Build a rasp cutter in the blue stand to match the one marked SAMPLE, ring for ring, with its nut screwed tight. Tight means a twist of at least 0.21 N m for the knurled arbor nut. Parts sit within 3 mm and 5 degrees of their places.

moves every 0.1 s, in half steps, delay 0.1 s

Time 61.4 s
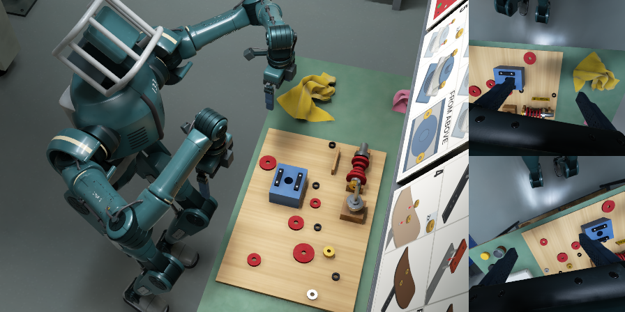C553 R471844488501600500544499590110e424823439 L513851565500600500544500590110e500829630

hold
B501500505
B504501519
B508502537
B512503553
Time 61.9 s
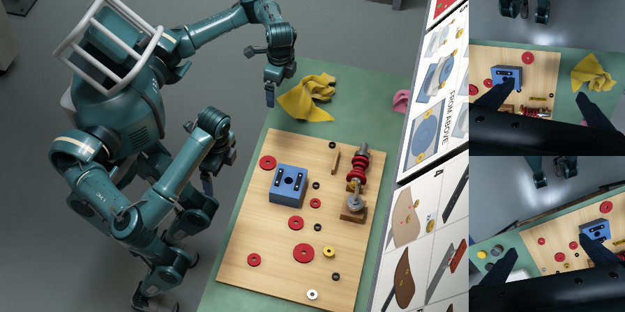C553 R476844492501600500539499592110e431823441 L514851570500600500539500592110e498829636

B514503562
B514503565
B513503561
B511503551
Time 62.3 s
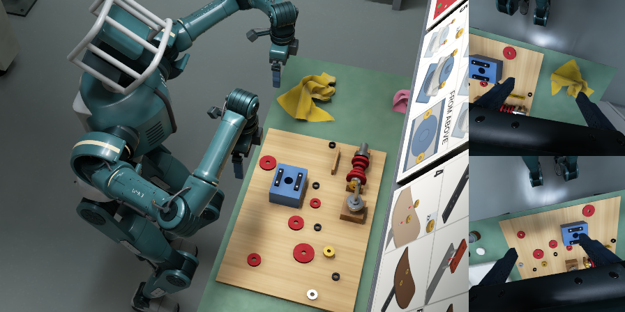C553 R493844507501600500521499598110e458823449 L515851592500600500521500598110e487829652

B508502535
B504501517
hold
hold
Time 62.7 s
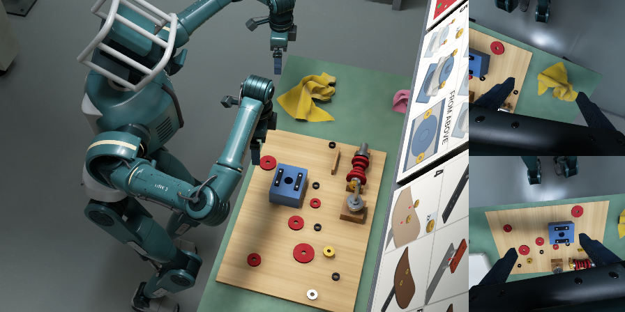C553 R498844514501600500515500599110e467823453 L515851600500600500514500599110e483829658

hold
hold
R514508497500514504497e498494500
R530518492500530508490e494482500
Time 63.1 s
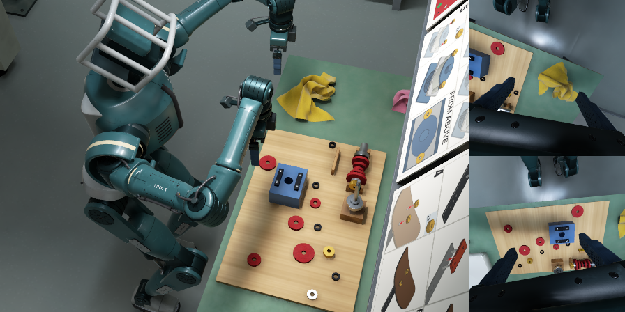C553 R499845513500600501519500598107e467823453 L515851599500600500515500599110e483829658

R551532487503554514500e490470503
R571540482507576518492e493468508
R583546479513588517500e505494510
R589548479515590515493e515516511
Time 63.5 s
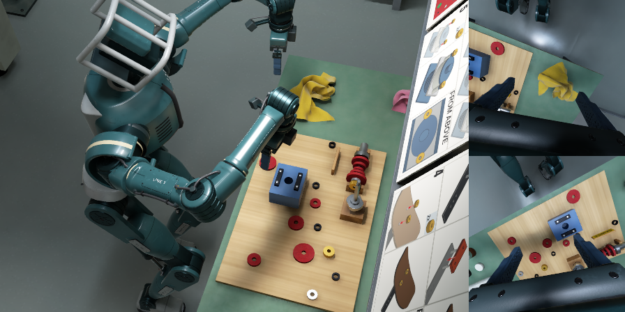C553 R510851510490599506557500582092e466818454 L515851599500600500515500599110e483829658

R589552481519590513500
R589550483521592509492
R591552480520592507500
R593552480522592503493
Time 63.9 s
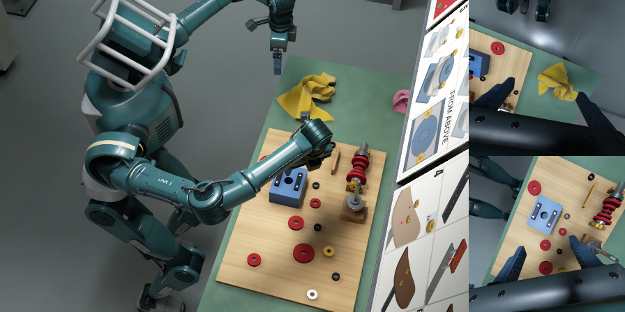C553 R529862506492596527596500529077e469823455 L515851599500600500515500599110e483829658

R593552480524592499500
R593550478524592495493
R593548478521590491500
R589544481519584487497e495520488
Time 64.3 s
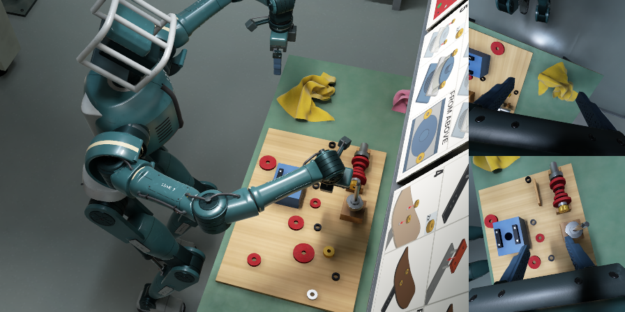C553 R552874501520589541590501455063e470833453 L515851599500600500515500599110e483829658

R569534486513564487500
R543522489507542492500
R522510497504522494500
hold
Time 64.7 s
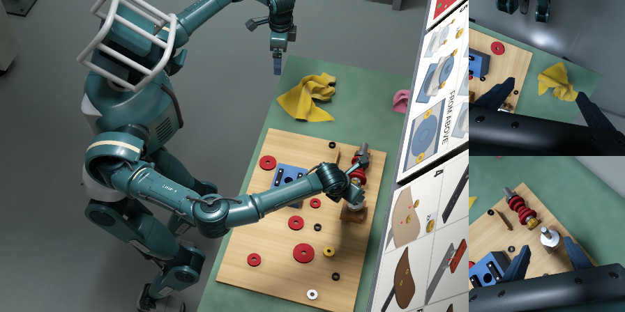C553 R562879499538584538570500428060e470834453 L515851599500600500515500599110e483829658

hold
hold
R506512506500500500491
R513526511500500500476
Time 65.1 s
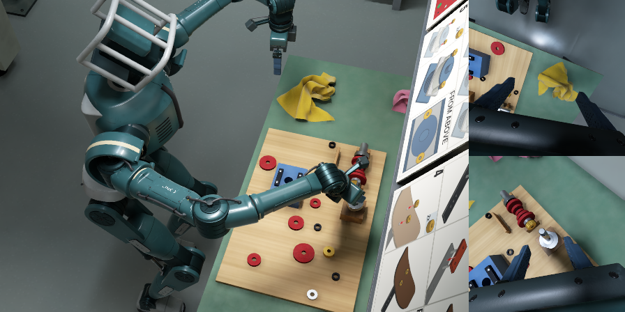C553 R563879499540584537569499427060e470834453 L515851599500600500515500599110e483829658

R519538519
R521542521500500500484
R517534517
R511522511
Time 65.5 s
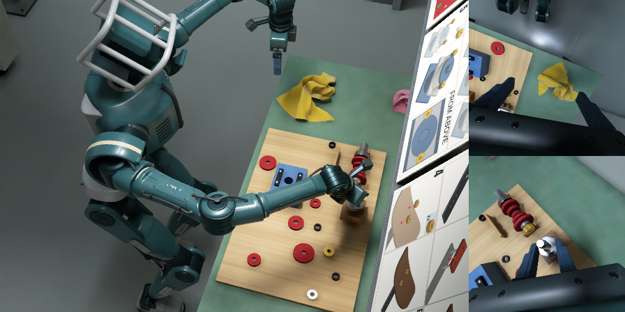C553 R567887503540584537569500427030e474839458 L515851599500600500515500599110e483829658

hold
hold
hold
R500500500500500500470
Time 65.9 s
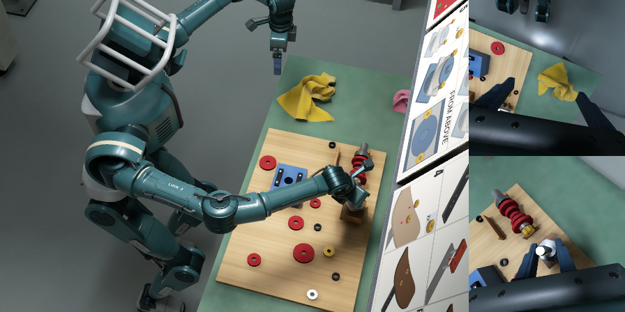C553 R567889504540584537569500427030e474840459 L515851599500600500515500599110e483829658

hold
hold
hold
hold
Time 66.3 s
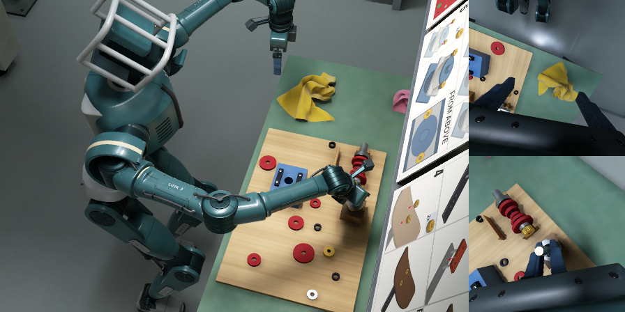C553 R567889504540584537569500427012e474840459 L515851599500600500515500599110e483829658

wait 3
R500482500
R500460500
R502430500
R494414502502502498500
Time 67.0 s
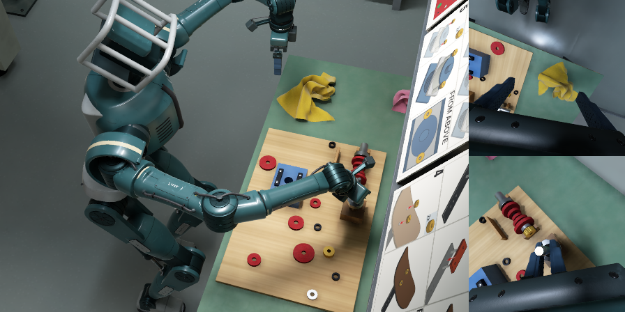C553 R567884504539584537569500427012e474838459 L515851599500600500515500599110e483830658

R473420512500512500500
R447438521500520500500
R426464533500528500500
R414484537502532500500e456448461
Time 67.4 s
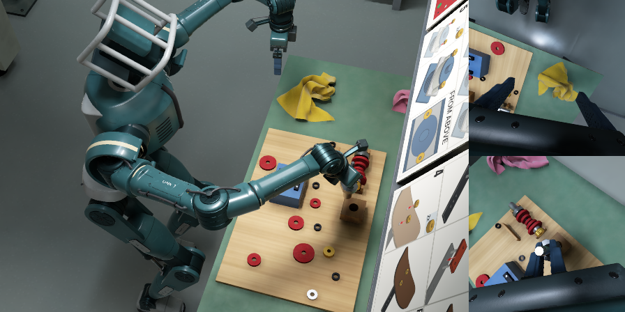C553 R558869508544584531558499419012e468826453 L515851599500600500515500599110e483829658

R408496540502534500500
R406498540500534500500
R404498540500536502500
R408498540500536502500
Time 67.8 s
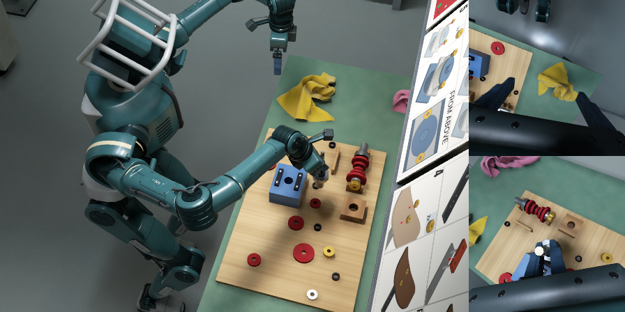C553 R540869515551584521539499408012e462818449 L515851599500600500515500599110e483830658

R414504537500532500500
R424512533500528500500
R451522521500520502500e505484516
R479526509e509496511
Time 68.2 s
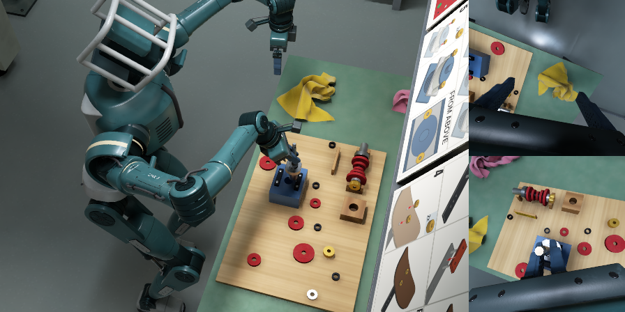C553 R523871522554584509518499402012e460811451 L515851599500600500515500599110e483830658

R494518502e504502504
hold
hold
R500496500
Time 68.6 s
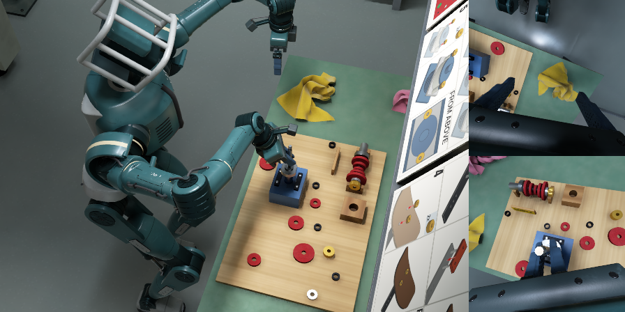C553 R522874523553584508516500401012e461811452 L515851599500600500515500599110e483830658

R500498500
R500502502
R500506502500502498500
R500508502
R498510500
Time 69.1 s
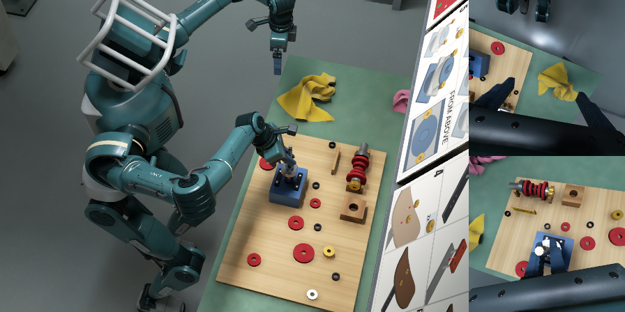C553 R522875523554584508515500401012e461811453 L515851599500600500515500599110e483829658

R500508500
R500508500
R500508500500500500500
R500510500
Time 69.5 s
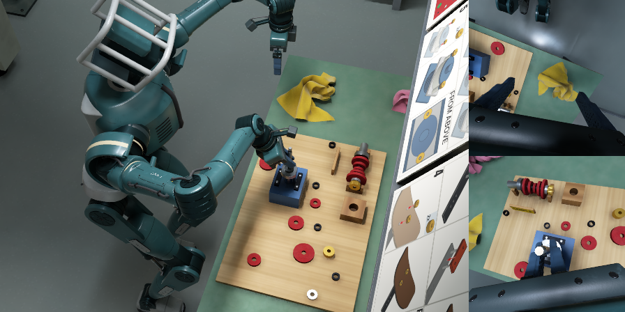C553 R522877523554584508515500401012e462812453 L515851599500600500515500599110e483829658

R500510500
R500510500
R498508500
R498508500
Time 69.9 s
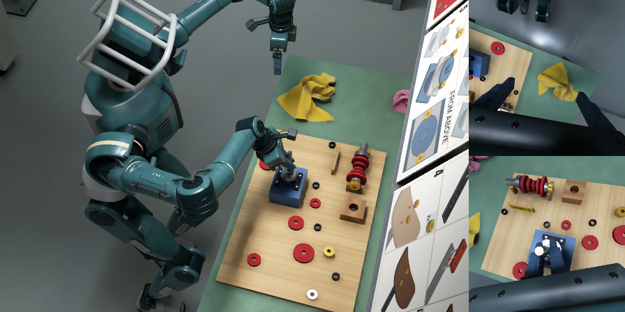C553 R522880523554584508515500401012e463814453 L515851599500600500515500599110e483830658

R500510500
R500510500
R500508500
R498508500
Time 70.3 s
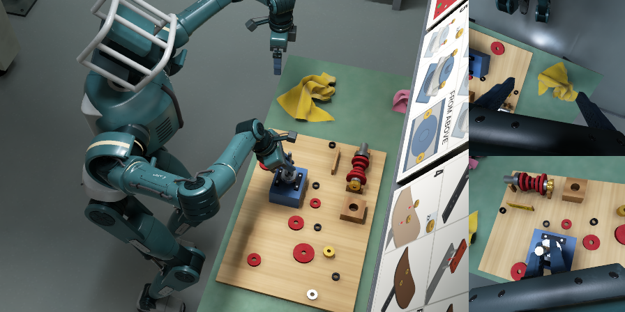C553 R522882523554584508515500401012e463815453 L515851599500600500515500599110e483830658

R498508500
R500510500
R500510500
R500508500
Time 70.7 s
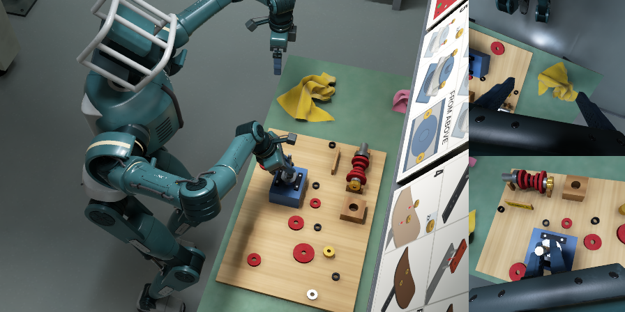C553 R522885523554584508515500401012e464816453 L515851599500600500515500599110e483830658

R498508500
R498508500e502500502
Re500496502
hold
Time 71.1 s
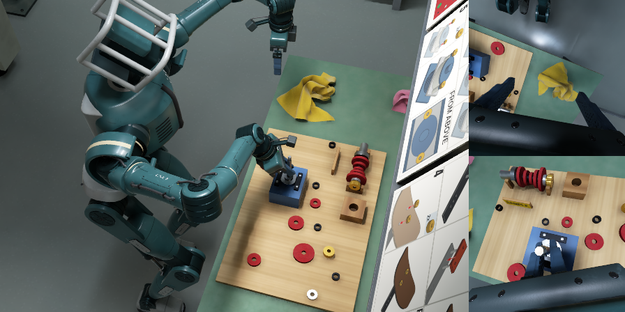C553 R522887523554584508515500401012e465817453 L515851599500600500515500599110e483829658

R500498500
hold
R500500500500500500514
hold
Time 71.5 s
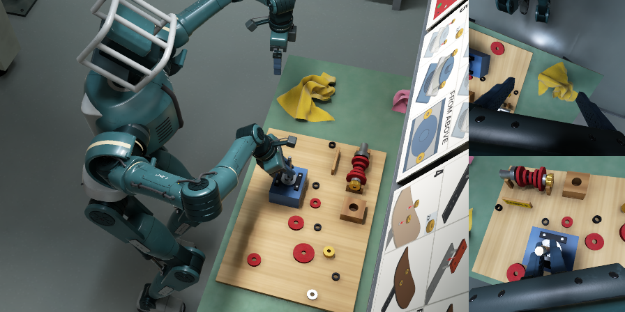C553 R522887523554584508515500401012e465817453 L515851599500600500515500599110e483829658

Le496492502
hold
R494498498 L498504496500496502500
R476492495 L495516482500486506500e504490492
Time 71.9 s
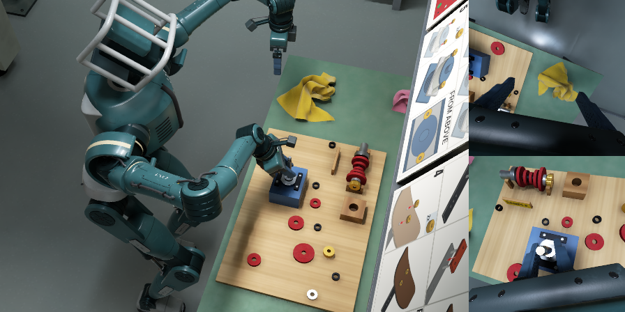C553 R522887523554584508515500401026e465817453 L515851599500600500514500599110e482828658

R453482491 L492530462501472510492e507480484
R429470478500500500503 L486548441501456518500e516480471
R423468461500498500505 L483564425497444524489e526496462
R458482430 L483572417495438524500
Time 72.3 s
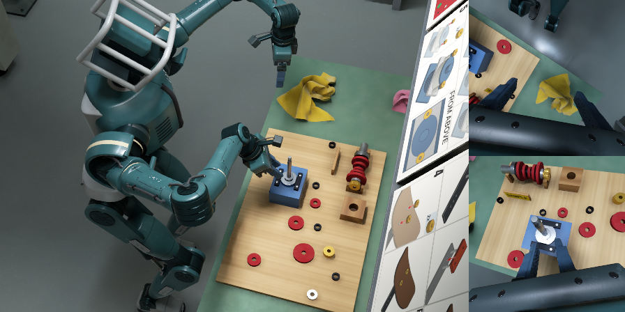C553 R508882518554584508516500401031e456813446 L512861587488599498484500599095e486826653

R502498408500496502503 L483572415491434525494
R538512401e436532438 L485572413487434525500
R556520404500496500500e453530459 L485574415485434523494
R565522410 L485574415483434521500
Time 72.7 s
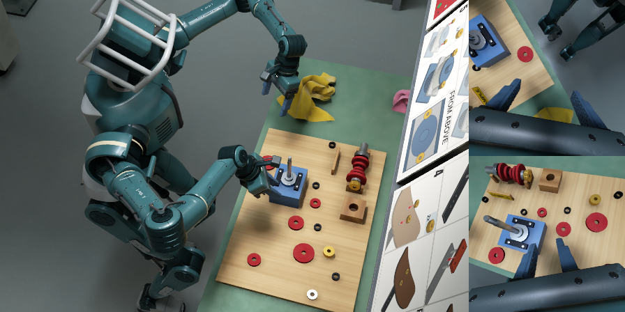C553 R512883501554584510518500402034e445818435 L509874571476596484445500583085e490830648

R567524412500498500504 L485574415479434519494
R567524414 L487572415477434515500e504540500
R569524414500498500500 L487568421477438511500
R569524414 L488552439480452507500
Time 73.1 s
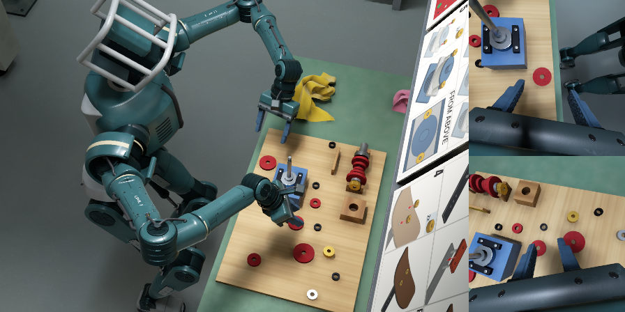C553 R529888480553584511520500402038e441825430 L506892551479587456410500543077e492841646

R567526414500498500504 L494534460486468505500
R567524414 L499516482492484502500
R567526416498496498500e527520510 L500504494496494500497
R565532420 L500500500
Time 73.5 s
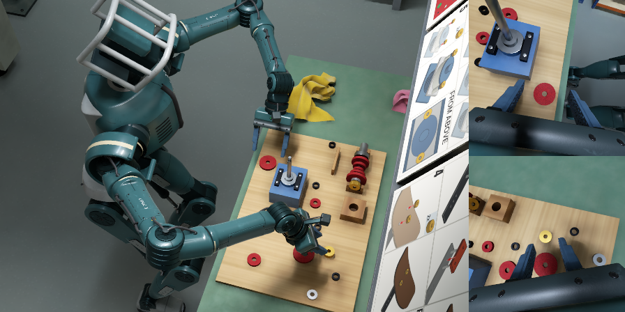C553 R544894462553584512522500402042e445830431 L506896546484584448404500528074e492844646

R556540430
R535548456
R515544483500498500503
R504524498
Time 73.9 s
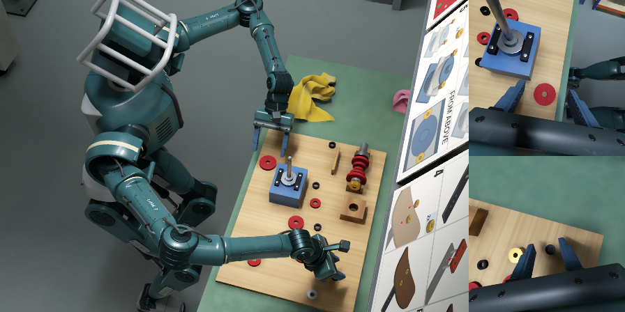C553 R552902452553584512522500403043e450836433 L506896546484584447404500528074e492844646

hold
hold
hold
hold
L496518498
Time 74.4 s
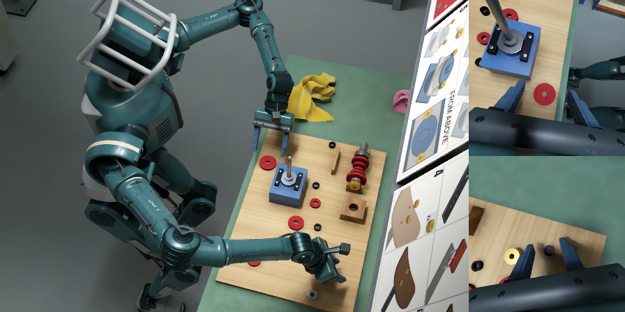C553 R552904452553584513523500403045e451837434 L506896546484584447404500529074e492844646

L494538494
L494554494
L498560498
L500548500
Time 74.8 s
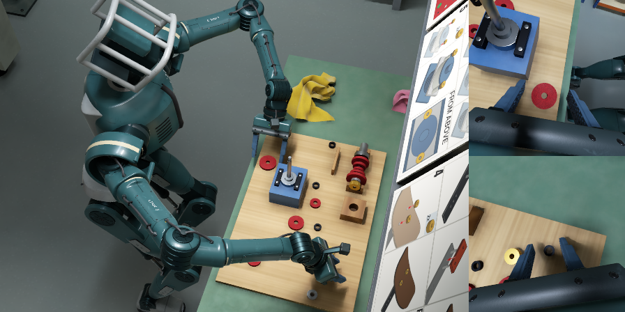C553 R552904452553584513523500403045e451837434 L505905545484584448404500529074e493848645

L500530502
L500512500
L500504500
hold
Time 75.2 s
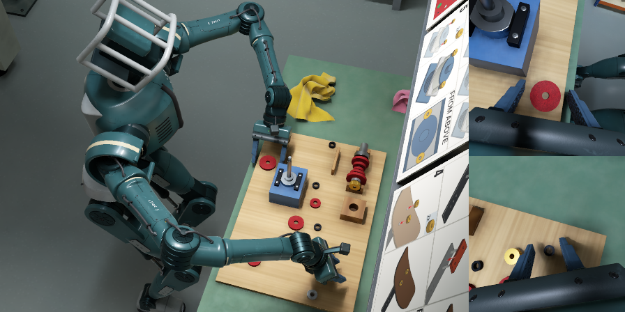C553 R552904452553584513523500403045e451837434 L505911545484584447404500528074e493852645

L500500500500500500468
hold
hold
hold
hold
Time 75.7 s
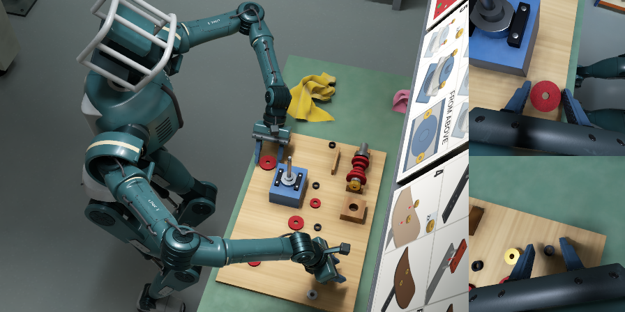C553 R552904452553584513523500403045e451837434 L505911545484584447404500528052e493852645

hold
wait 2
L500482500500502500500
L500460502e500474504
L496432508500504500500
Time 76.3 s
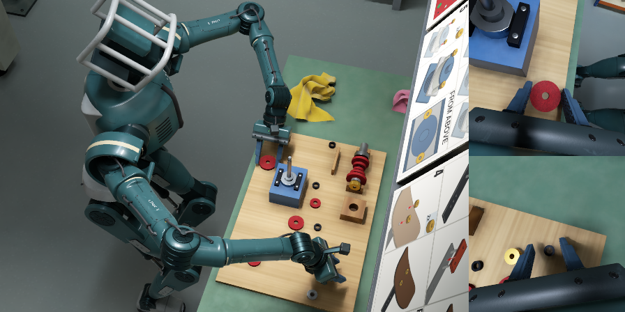C553 R552904452553584513523500403045e451837434 L505908545484584447404500529052e493849645

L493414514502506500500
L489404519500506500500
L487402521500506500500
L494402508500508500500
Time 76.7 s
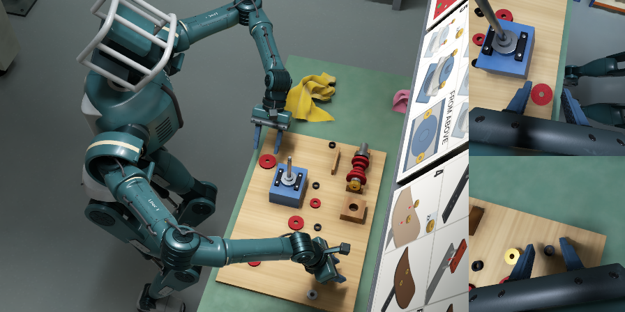C553 R552904452553584513523500403045e451837434 L503893548483584448405500532052e491843648

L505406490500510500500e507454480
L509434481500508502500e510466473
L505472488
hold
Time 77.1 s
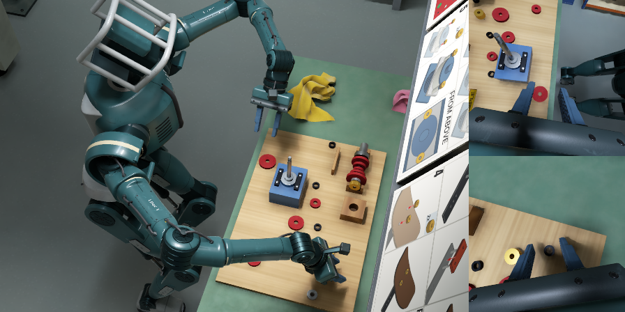C553 R552904452553584513523500403045e451837434 L503874547480584449407500538042e492835646

hold
L500518500500498500505
L500540500500496500516
L500570500500494500500
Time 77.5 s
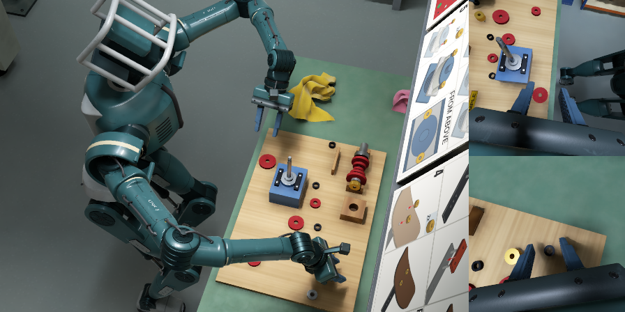C553 R552904452553584513523500403045e451837434 L503874547480584449407500537047e492835646

L502592500500492500514
L502602500500492500500
L500598500500492500508e500536500
L500578500500492500500
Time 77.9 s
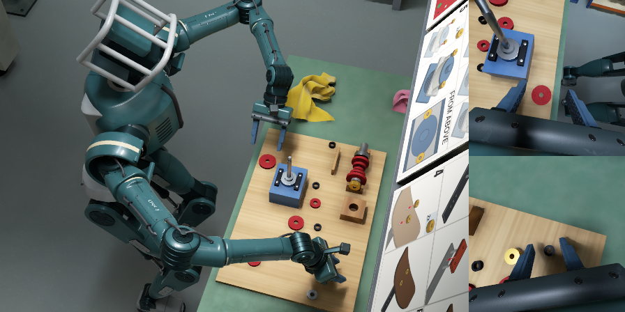C553 R552904452553584513523500403045e451838434 L504892547482584448406500533070e492843647

L500552500
L500526500
hold
L502500500
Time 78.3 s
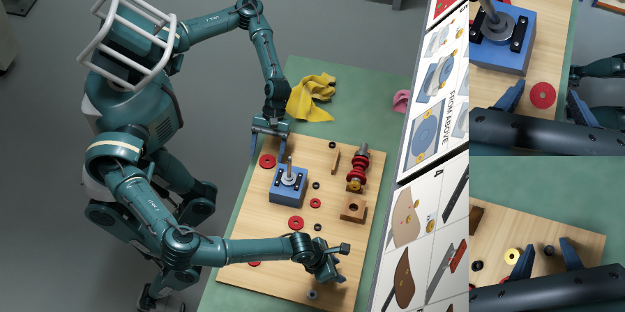C553 R552904452553584513523500403045e451837434 L504905547484584448404500529075e492848646

hold
L500502500500500500497
L500516500500500500497
L502530500
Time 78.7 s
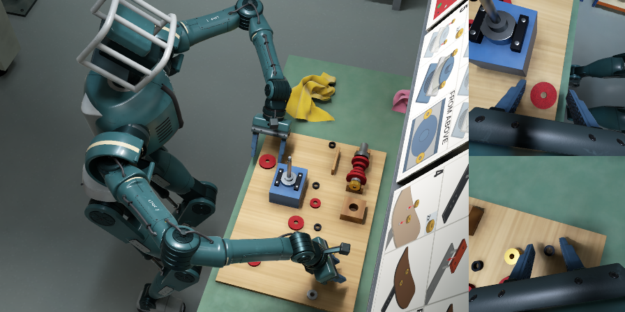C553 R552904452553584513523500403045e451837434 L504905547484584448404500529072e492848646

L502530500
L502520500
L500510500
hold
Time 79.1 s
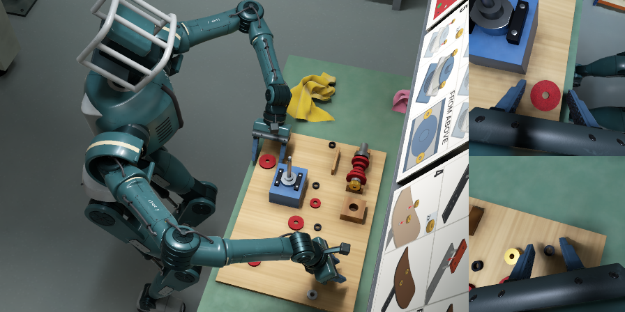C553 R552904452553584513523500403045e451837434 L504911547484584448404500529072e492851646

hold
L500500500500500500470
hold
hold
